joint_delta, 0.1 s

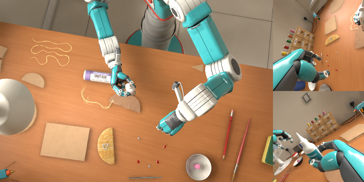R joints 53 -4 -74 78 -142 5 -86, 312 241 863, -34 94 1, 94 34 0, 16, tips 10 17 82, 15 43 83, 4 43 83, -7 28 37, -14 27 34. L joints 3 67 48 106 72 -99 -3, 289 391 926, -2 4 -100, -100 -2 2, 18, tips 10 -11 82, 10 -50 83, 5 -29 49, -6 -26 43, -14 -26 39. Torso joints 248. Camera 398 400 1701, -12 -17 -98, -82 57 0

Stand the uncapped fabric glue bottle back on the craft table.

R500500500500500500500485t501516494i500492498m500492497r500500500l500500501 L534542433581582512569500t500500500i500500500m500500500l500500500
